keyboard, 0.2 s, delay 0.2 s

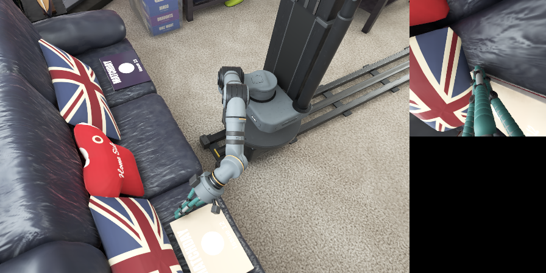R -88 1009 304, -66 64 -38, 26 68 69, 2. Base. Camera 1443, 1 84 54, 100 -1 0

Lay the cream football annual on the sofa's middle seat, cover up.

> d9 r1 s5 x2
